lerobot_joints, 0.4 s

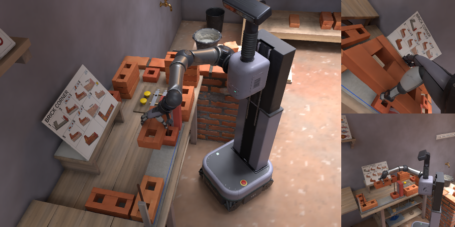R joints 114 1 75 58 -99 -96 97, 601 28 334, 0 0 -100, 72 -70 0, 81, tips 13 -12 102, 18 98 98, 4 98 100, -10 98 97. Torso joints 755. Base. Camera 937 867 1344, -31 -62 -72, -86 51 -7
{"j1.pos": 114.0, "j2.pos": 0.8, "j3.pos": 74.6, "j4.pos": 58.4, "j5.pos": -98.6, "j6.pos": -95.9, "j7.pos": 96.6, "grip.pos": 100, "thumb_x.pos": 12.8, "thumb_y.pos": -12.0, "thumb_z.pos": 101.6, "index_x.pos": 18.0, "index_y.pos": 98.1, "index_z.pos": 97.8, "middle_x.pos": 3.6, "middle_y.pos": 97.6, "middle_z.pos": 100.4, "ring_x.pos": -10.1, "ring_y.pos": 98.0, "ring_z.pos": 97.4, "t1.pos": 755.4, "forward.pos": 0.0, "left.pos": 0.0, "turn_left.pos": 0.0}

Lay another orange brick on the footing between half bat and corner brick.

{"j1.pos": 113.6, "j2.pos": 1.2, "j3.pos": 74.0, "j4.pos": 59.8, "j5.pos": -98.8, "j6.pos": -95.3, "j7.pos": 97.7, "grip.pos": 100, "thumb_x.pos": 10.7, "thumb_y.pos": 17.2, "thumb_z.pos": 104.6, "index_x.pos": 18.0, "index_y.pos": 85.1, "index_z.pos": 101.8, "middle_x.pos": 3.6, "middle_y.pos": 86.6, "middle_z.pos": 102.4, "ring_x.pos": -9.7, "ring_y.pos": 92.3, "ring_z.pos": 99.3, "t1.pos": 755.5, "forward.pos": 0.0, "left.pos": 0.0, "turn_left.pos": 0.0}
